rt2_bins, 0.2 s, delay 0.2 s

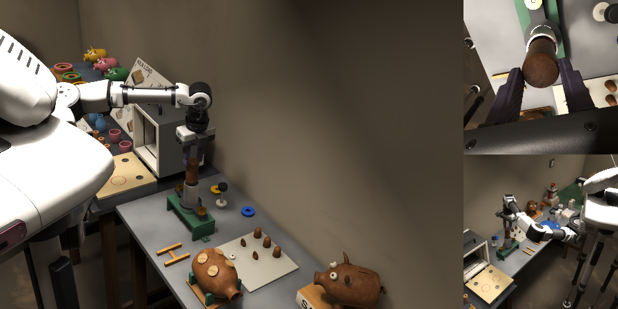R 731 -3 254, 3 9 -100, 93 -38 0, 38. Base. Camera -212 -686 1012, 73 42 -53, 54 -83 8

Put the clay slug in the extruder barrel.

0 128 128 120 128 128 128 175 128 128 128
